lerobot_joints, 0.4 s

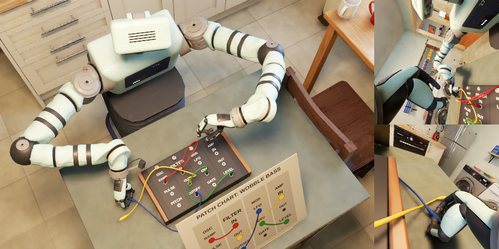R joints 87 86 -70 134 84 -105 162, 523 -274 2, 24 20 -95, 64 -76 0, 1, tips 15 28 90, 16 46 92, 5 37 54. L joints 110 57 -61 80 -51 84 74, 529 21 235, 9 -54 -83, 58 71 -40, 13, tips 13 -21 104, 13 -57 105, 5 -37 62. Torso joints 124. Base. Camera 988 -278 1414, -40 21 -89, 49 87 -2
{"right_j1.pos": 86.9, "right_j2.pos": 86.3, "right_j3.pos": -69.8, "right_j4.pos": 133.9, "right_j5.pos": 84.5, "right_j6.pos": -104.8, "right_j7.pos": 162.0, "right_grip.pos": 1, "right_thumb_x.pos": 14.9, "right_thumb_y.pos": 28.0, "right_thumb_z.pos": 90.2, "right_index_x.pos": 15.8, "right_index_y.pos": 46.1, "right_index_z.pos": 91.6, "right_middle_x.pos": 5.3, "right_middle_y.pos": 37.0, "right_middle_z.pos": 54.4, "left_j1.pos": 110.4, "left_j2.pos": 57.2, "left_j3.pos": -61.4, "left_j4.pos": 80.1, "left_j5.pos": -51.0, "left_j6.pos": 84.3, "left_j7.pos": 73.5, "left_grip.pos": 16, "left_thumb_x.pos": 13.3, "left_thumb_y.pos": -21.4, "left_thumb_z.pos": 104.1, "left_index_x.pos": 13.0, "left_index_y.pos": -56.9, "left_index_z.pos": 105.3, "left_middle_x.pos": 5.1, "left_middle_y.pos": -36.8, "left_middle_z.pos": 61.9, "t1.pos": 123.5, "forward.pos": 0.0, "left.pos": 0.0, "turn_left.pos": 0.0}

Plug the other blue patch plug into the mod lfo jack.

{"right_j1.pos": 89.3, "right_j2.pos": 87.0, "right_j3.pos": -68.6, "right_j4.pos": 133.6, "right_j5.pos": 88.4, "right_j6.pos": -106.1, "right_j7.pos": 160.9, "right_grip.pos": 0, "right_thumb_x.pos": 14.9, "right_thumb_y.pos": 34.4, "right_thumb_z.pos": 87.2, "right_index_x.pos": 16.8, "right_index_y.pos": 40.6, "right_index_z.pos": 88.6, "right_middle_x.pos": 5.3, "right_middle_y.pos": 38.0, "right_middle_z.pos": 53.4, "left_j1.pos": 110.4, "left_j2.pos": 57.2, "left_j3.pos": -61.4, "left_j4.pos": 80.1, "left_j5.pos": -51.0, "left_j6.pos": 84.3, "left_j7.pos": 73.5, "left_grip.pos": 16, "left_thumb_x.pos": 13.2, "left_thumb_y.pos": -21.6, "left_thumb_z.pos": 104.1, "left_index_x.pos": 12.5, "left_index_y.pos": -57.0, "left_index_z.pos": 105.3, "left_middle_x.pos": 5.1, "left_middle_y.pos": -36.8, "left_middle_z.pos": 61.5, "t1.pos": 123.5, "forward.pos": 0.0, "left.pos": -0.1, "turn_left.pos": 0.0}
